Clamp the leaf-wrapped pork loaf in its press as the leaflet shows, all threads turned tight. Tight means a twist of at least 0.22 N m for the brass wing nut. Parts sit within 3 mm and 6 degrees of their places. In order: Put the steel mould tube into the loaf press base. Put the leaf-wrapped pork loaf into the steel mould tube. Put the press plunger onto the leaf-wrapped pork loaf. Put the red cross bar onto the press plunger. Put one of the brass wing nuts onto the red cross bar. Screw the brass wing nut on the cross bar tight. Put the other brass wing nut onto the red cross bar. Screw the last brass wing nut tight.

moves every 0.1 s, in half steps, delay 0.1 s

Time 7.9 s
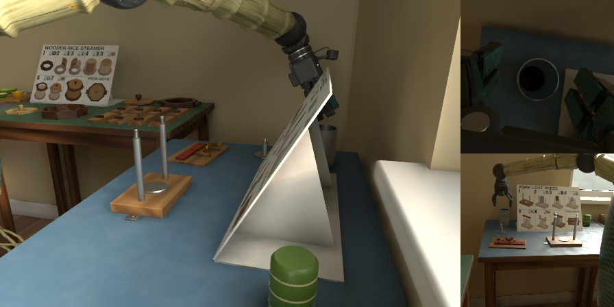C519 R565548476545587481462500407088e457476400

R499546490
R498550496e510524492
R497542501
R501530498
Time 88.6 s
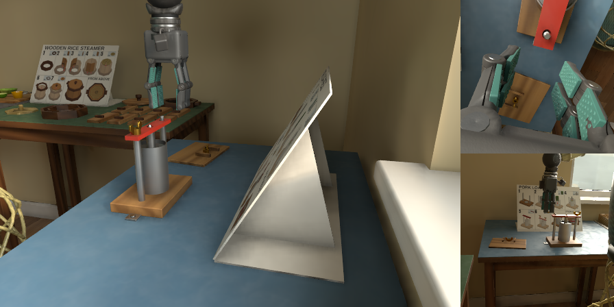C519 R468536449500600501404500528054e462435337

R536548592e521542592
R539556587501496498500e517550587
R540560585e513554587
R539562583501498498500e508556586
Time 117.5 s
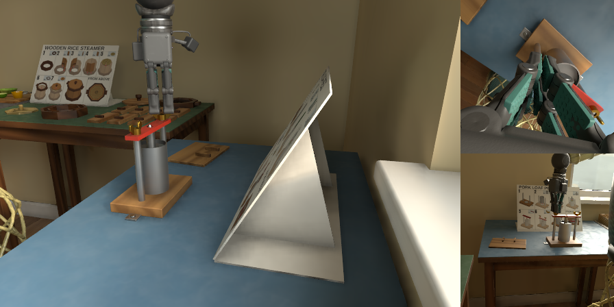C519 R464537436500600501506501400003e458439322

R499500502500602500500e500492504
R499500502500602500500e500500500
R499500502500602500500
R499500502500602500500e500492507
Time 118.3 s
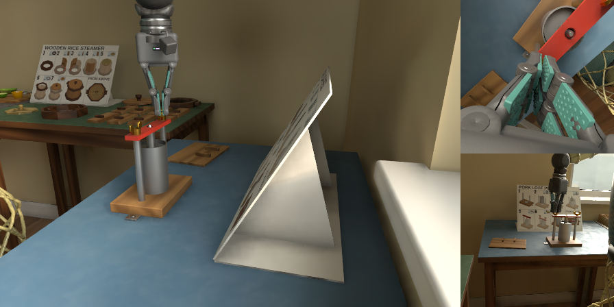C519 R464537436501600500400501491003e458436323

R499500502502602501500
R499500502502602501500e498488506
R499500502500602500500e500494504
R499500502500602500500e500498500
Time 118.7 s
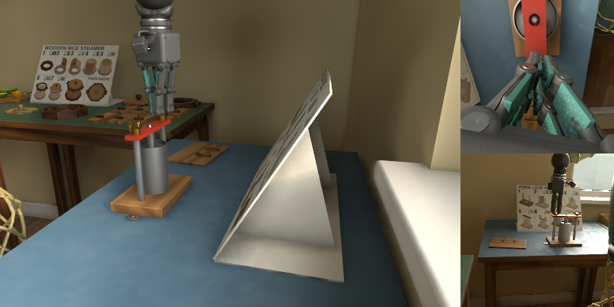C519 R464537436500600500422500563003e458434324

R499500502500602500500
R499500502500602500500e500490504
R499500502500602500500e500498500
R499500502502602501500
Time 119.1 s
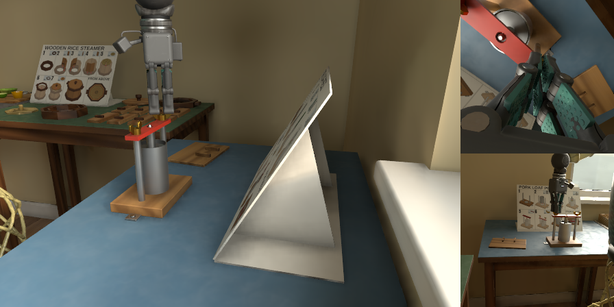C519 R464537436500600500489500599003e458432325

R500500500502602501500e498490503
R499500502500602500500e499494502
R499500502500602500500
R499500502500600500500e498488506
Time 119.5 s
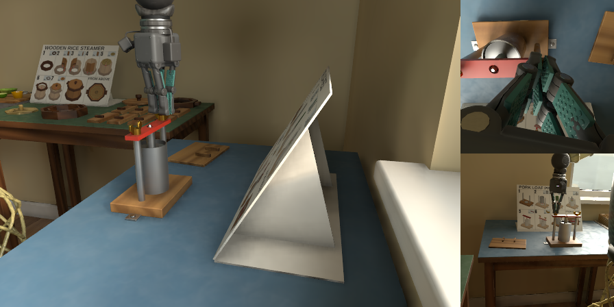C519 R464537436500600500561500579003e458430326

R499500502500592500540
R500500500500556500540e500498500
R500500500500518500540
R500500500500502500524
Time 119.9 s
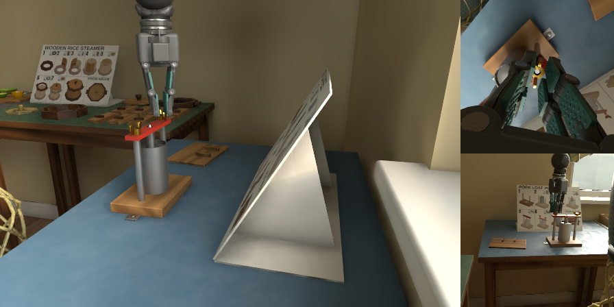C519 R464537436500600500596500529026e457428327

hold
hold
hold
hold
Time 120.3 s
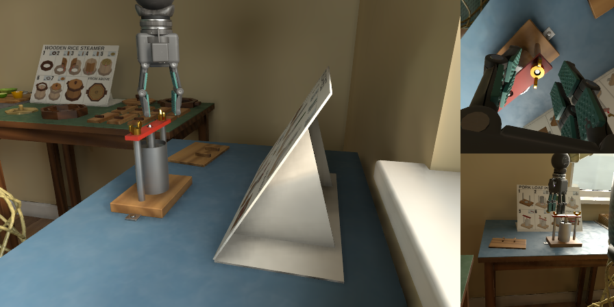C519 R464537436500600500596500528050e457428327

R500500500500456500500
R500500500500414500500e500508496
R500500500500400500500e502516494
R500500500500400500500e502514494
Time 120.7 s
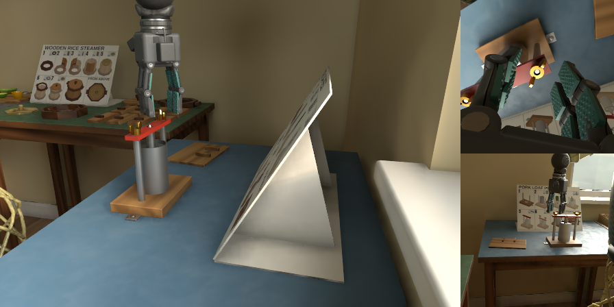C519 R464537436500600500577500564050e457429326

R500500500500398500500e502512494
R499500502500398500500e502512494
R499500502500398500500e502512494
R500500500500398500500e500510496
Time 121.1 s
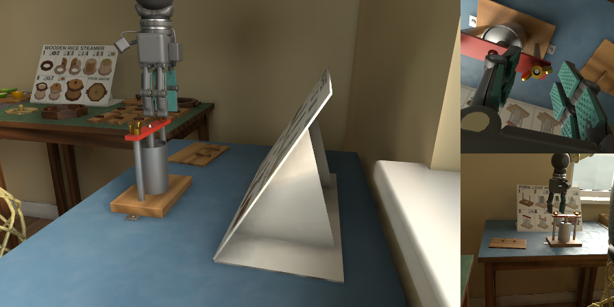C519 R464537436500600501510499599050e458432325

R500500500500400500500e500510496
R500498500500400500500e500510496
R500498500500398500500e501508498
R500500500500398500500e501506498
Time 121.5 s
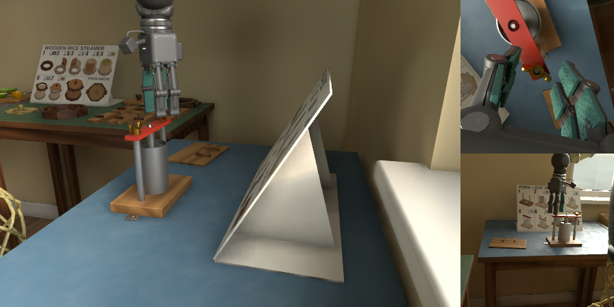C519 R464537436500600501438500579050e458434324

R499500502500398500500e502510494
R499500502500400500500
R500500500501400498500e500506500
R500500500501398498500e500512493
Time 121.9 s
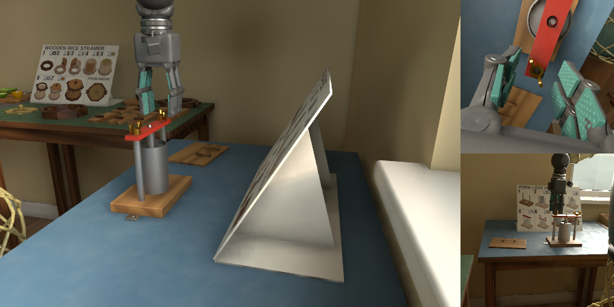C519 R464537436500600500401500513050e458435324

R500500500500398500500e500512496
R500500500500398500500e501508498
R499500502500398500500e501506498
R499500502500400500500e501506498
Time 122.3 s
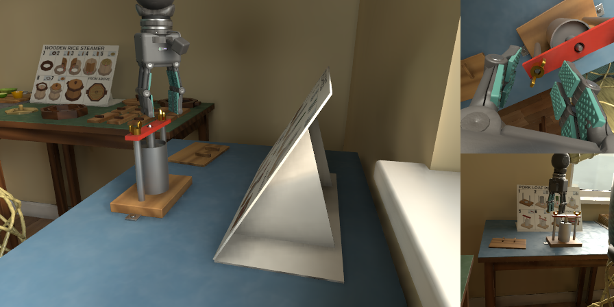C519 R464537436500600501420500440050e458437323

R500500500500400500500e500506500
R500500500500398500500e500504500
R499500502501398498500e500504500
R499498502501400498500e500508496
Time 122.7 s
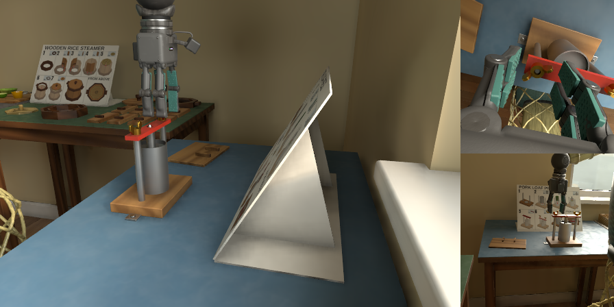C519 R464537436500600500484500401050e458439322

R500498500500400500500e500508496
R501500498500398500500e500504500
R500502500500398500500e500504500
R499500502500398500500e501506498
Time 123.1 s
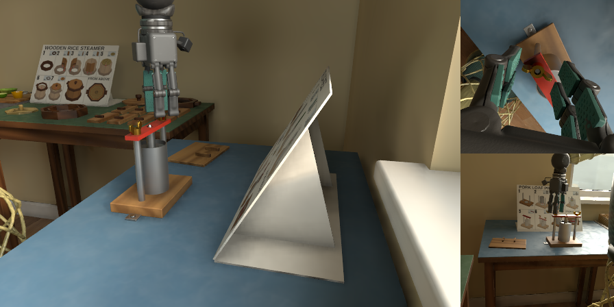C519 R464537436500600501557501418050e458440322

R500500500500398500500e501508498
R500500500500408500460
R500500500500446500460e500504500
R500498500501482498460
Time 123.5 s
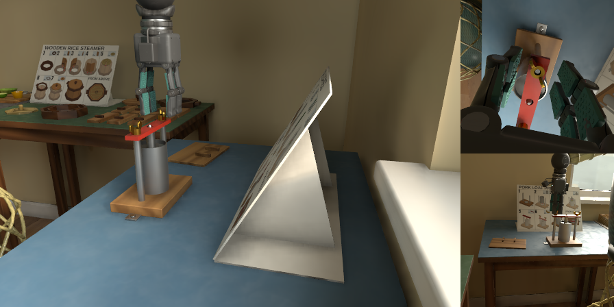C519 R464537436500600500597500474040e459441322

R500500500500498500471
hold
hold
R499500502500510500500
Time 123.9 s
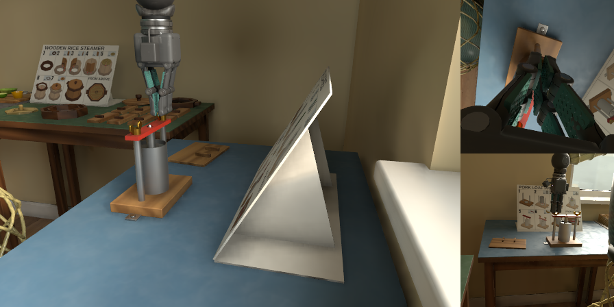C519 R464537436500600501597500477003e458441321

R499500502500548500500e501498503
R499500502500584500500e500496500
R499500502500600500500e500494504
R499500502500602500500e500494504
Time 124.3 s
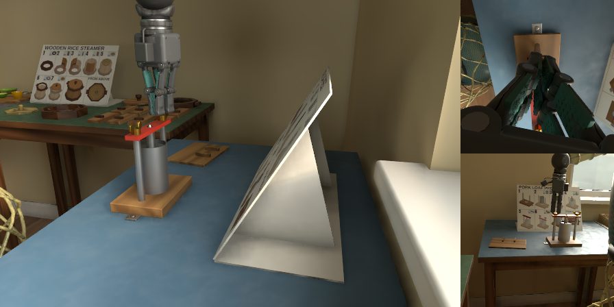C519 R464537436500600501578500438003e458441321

R499500502500602500500e501496503
R499500502500604500500e501496503
R499500502500604500500e501496503
R499500502500602500500e500496500
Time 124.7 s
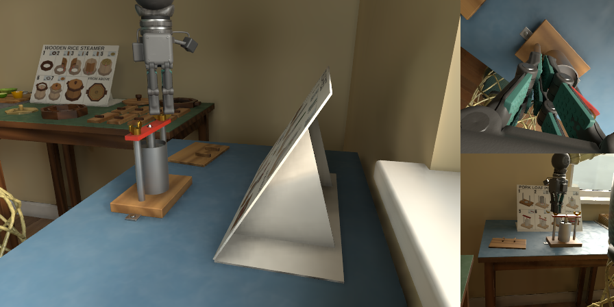C519 R464537436501600501512500401003e458440322

R499500502500602500500
R499500502500602500500e500494507
R499500502500602500500e500500500
R499500502502602501500
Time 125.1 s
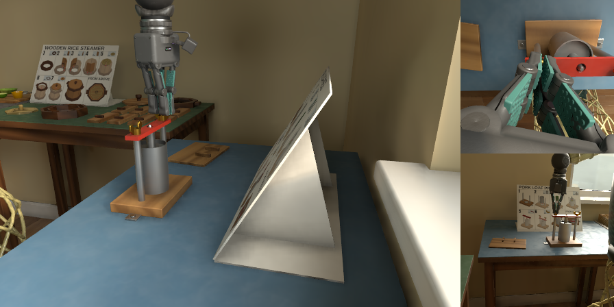C519 R464537436501600500439500420003e458438323

R499500502502602501500e500494504
R499500502502602501500e499498497
R499500502502604501500e499498497
R499500502502596501500
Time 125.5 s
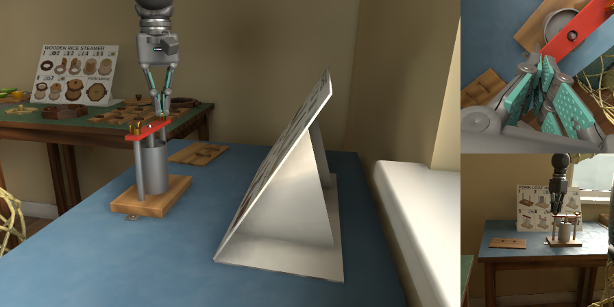C519 R464537436501600500401501485003e458437323

R499500502502560501500e499498502
hold
hold
R499500502500504500500
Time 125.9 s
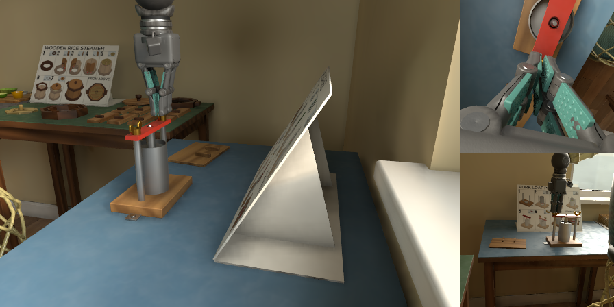C519 R464537436500600500402500520003e458436324

hold
hold
R499500502502512501500
R499500502502520501500
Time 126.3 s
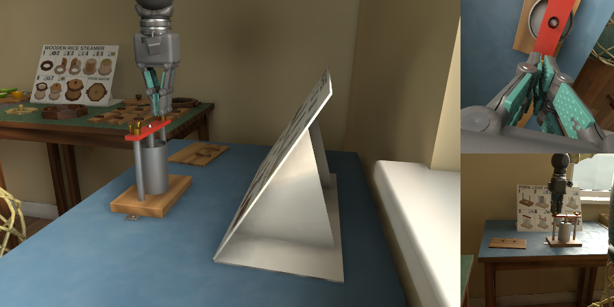C519 R464537436500600500402500522003e458436324

hold
R499500502500508500500
hold
hold
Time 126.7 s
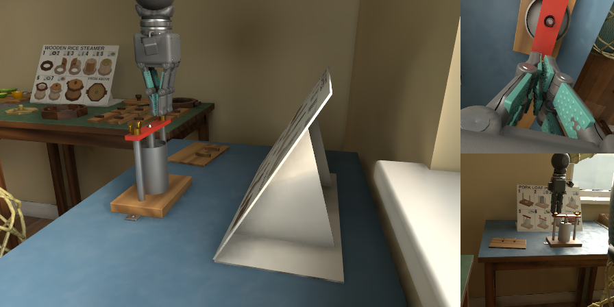C519 R464537436500600500404500529003e458435324

R499500502500502500538
hold
hold
hold
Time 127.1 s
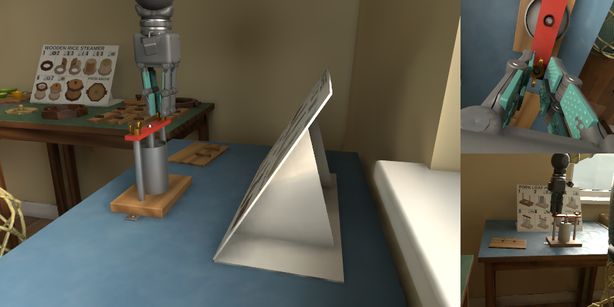C519 R464537436500600500404500529032e458435324

hold
hold
R500496500
R500478500e497496491
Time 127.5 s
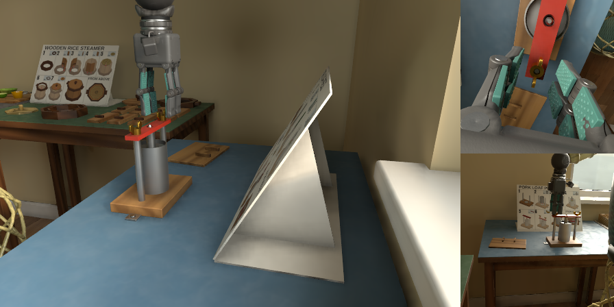C519 R464537436500600500405500530044e458435324

R498460499501500498507
R492452497504500493500
R485450493507500485516e480466473
R479452489511500479500e474466459
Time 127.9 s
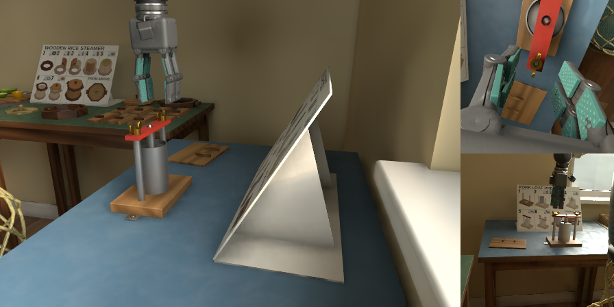C519 R463529435504600502405503530054e456431322

R474458485515500474513e471468453
R472460484517500470500e470470454
R471464486516500472506e472478458
R479472489511500479500
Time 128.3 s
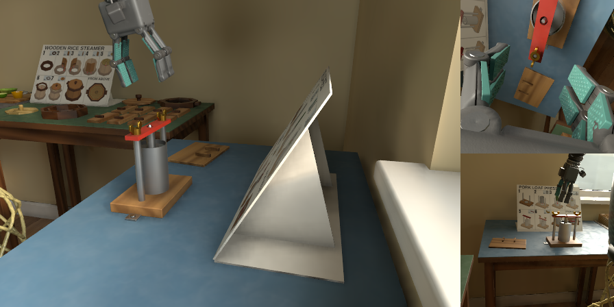C519 R458519432524596514407519532078e450424312

R485482493509500487500
R494492498504500493500
hold
hold
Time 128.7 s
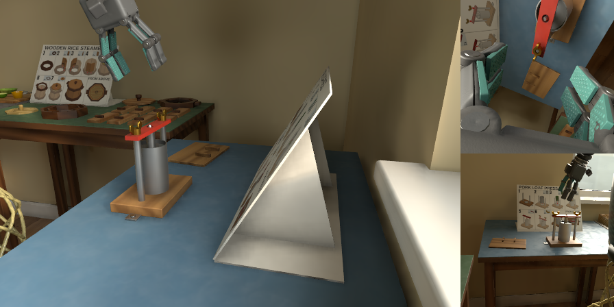C519 R455516431533593519409526533080e447422307

hold
hold
R500498500
hold
hold
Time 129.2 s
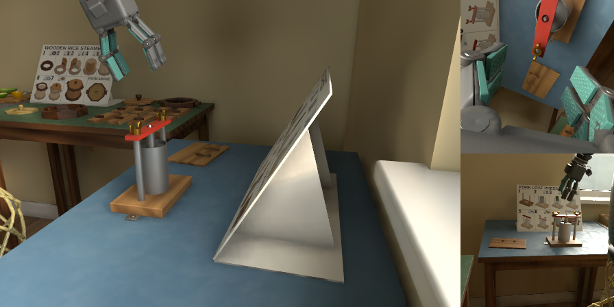C519 R455516431533593519409526533080e447422307

hold
hold
hold
hold
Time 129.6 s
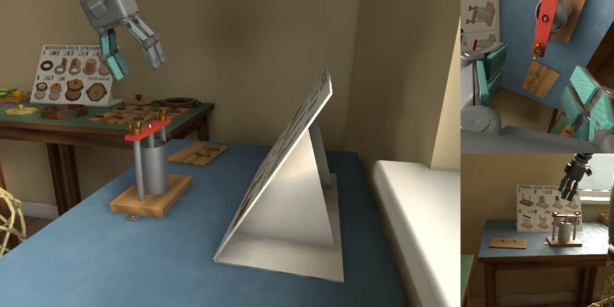C519 R455516431533593518409526533080e447422307

hold
hold
hold
hold
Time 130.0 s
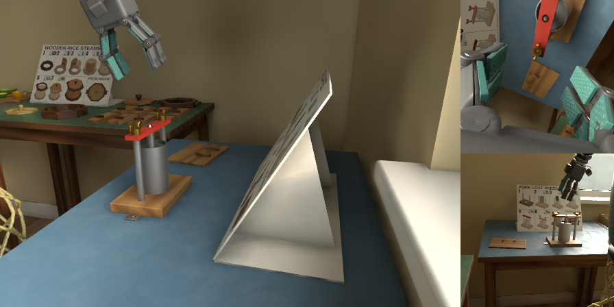C519 R455516431533593518409526533080e447422307

done
